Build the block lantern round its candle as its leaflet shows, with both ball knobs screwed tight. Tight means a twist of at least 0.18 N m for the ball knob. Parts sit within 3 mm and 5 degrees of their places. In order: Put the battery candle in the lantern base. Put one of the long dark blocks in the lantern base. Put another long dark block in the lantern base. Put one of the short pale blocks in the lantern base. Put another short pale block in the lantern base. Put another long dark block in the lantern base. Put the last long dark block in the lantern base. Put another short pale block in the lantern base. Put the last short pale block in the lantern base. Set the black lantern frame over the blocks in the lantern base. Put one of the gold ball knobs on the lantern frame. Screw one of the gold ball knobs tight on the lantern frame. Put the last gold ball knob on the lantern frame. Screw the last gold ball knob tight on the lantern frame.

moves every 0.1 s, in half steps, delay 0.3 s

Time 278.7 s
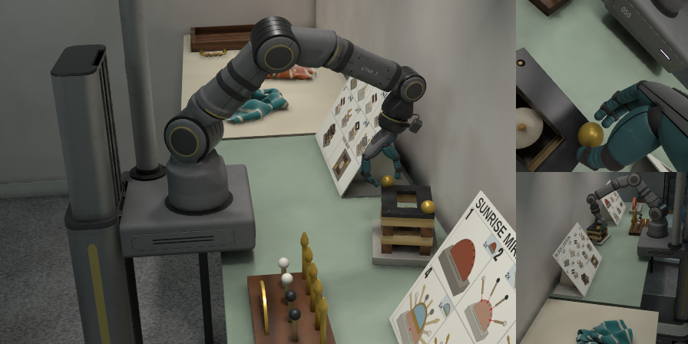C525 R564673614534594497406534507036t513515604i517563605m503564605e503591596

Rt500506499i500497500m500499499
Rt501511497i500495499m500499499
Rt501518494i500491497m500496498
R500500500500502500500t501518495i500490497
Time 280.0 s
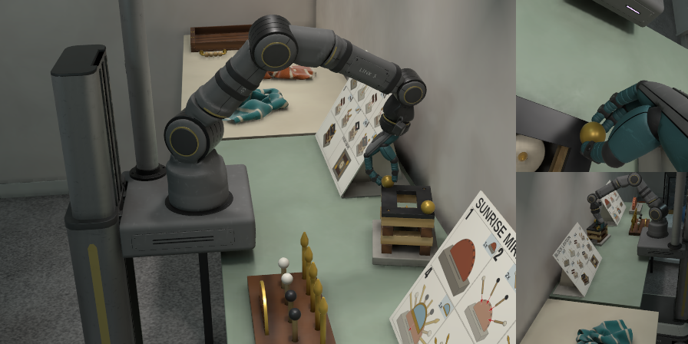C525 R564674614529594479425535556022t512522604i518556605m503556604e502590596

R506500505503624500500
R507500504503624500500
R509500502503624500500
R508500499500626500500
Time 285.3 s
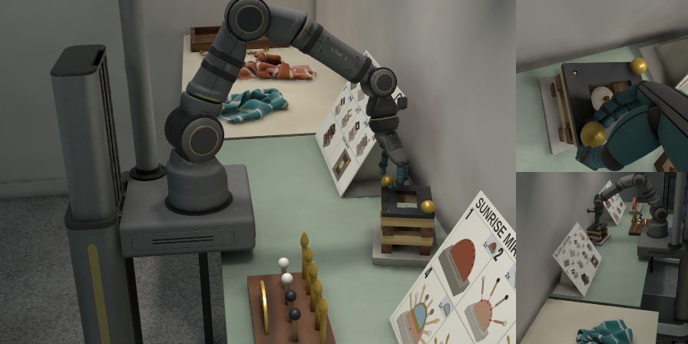C525 R566673614483594529550534420036t513515605i517563606m504563606e490582617

R501498506500376500500
R499500504500376500500
R498500506500374500500
R496500505500374500500
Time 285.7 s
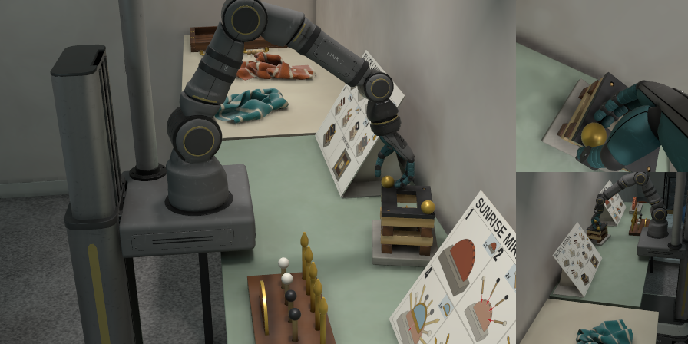C525 R565673615467594509591534474036t513515605i517563606m504563606e489581611

R493500505500374500500
R495498503500376500500
R493500502500376500500
R493500499500376500500
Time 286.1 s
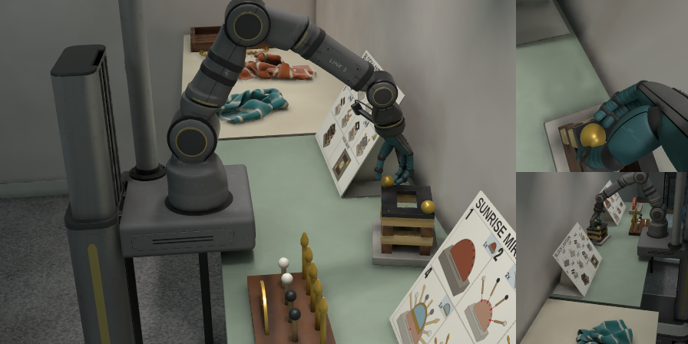C525 R565673615470594484584534542036t513515605i517563606m504563606e491581605

R491500498500376500500
R491500498500376500500
R493500496499376502500
R494500495499376502500
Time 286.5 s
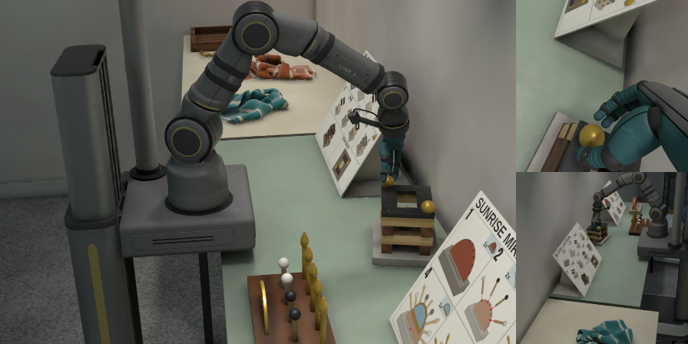C525 R564673615489594468533534588036t513515605i517563606m504563606e495584600

R495502493499376502500
R496502492500376500500
R498504490500376500500
R499502492500378500500
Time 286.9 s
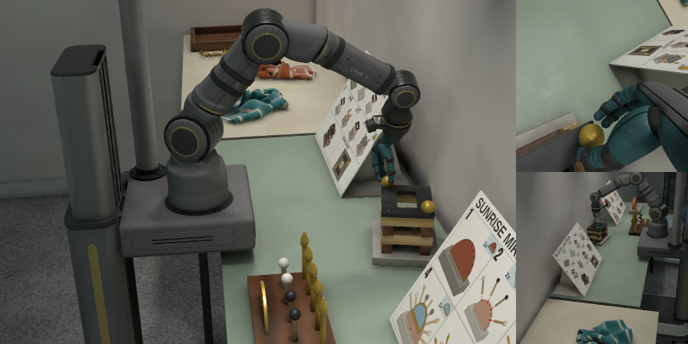C525 R564673615513594468465535587036t513515605i517563606m504563606e499588597

R501502493497396500500
R499502494497420500500
R500500497499452502500
R500500497500478500500
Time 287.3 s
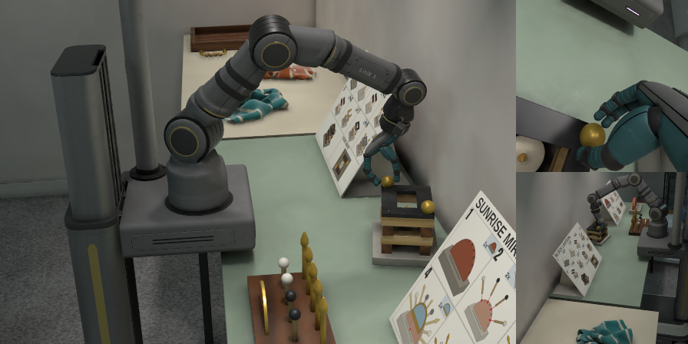C525 R564674614532594485416535541036t513515605i517563606m504563606e503590596

hold
hold
hold
Rt500506500i500494500m500494500
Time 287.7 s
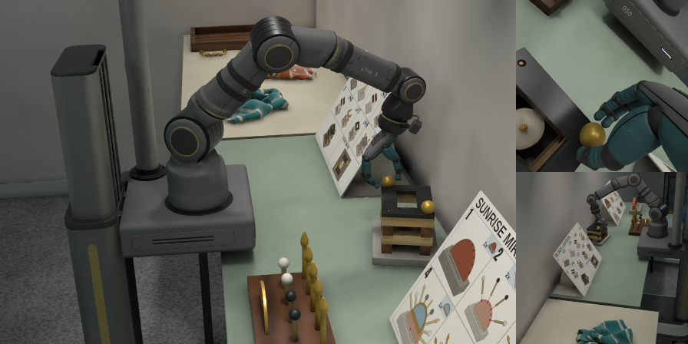C525 R564674614534594497406535507036t513515605i517563606m504563606e503591596

Rt500511500m500489500
Ri500494500m500494500
Rt499499500i500493500m500497500
R500500500t500506498i500494498m500497498
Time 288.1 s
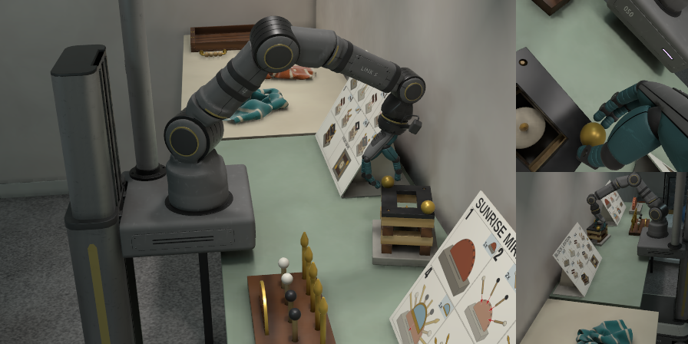C525 R564674614535594497407535507034t513516605i517562606m504562606e503591596

Rt501515496i500491497m500494498
Rt501516496m500495498
hold
R500500500500510500500t501515496i500491498m500494498
R502500501500530500500
R500500503500560500500
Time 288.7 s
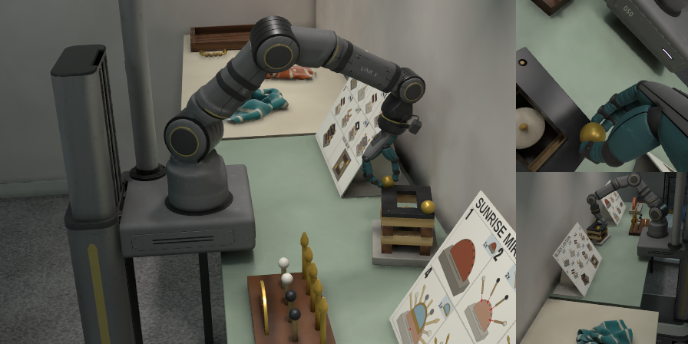C525 R564674614535594497407535507022t513521605i518556605m503556605e503591596

R501500506500590500500
R502500507501612498500
R504500508501622498500
R505500507503624500500
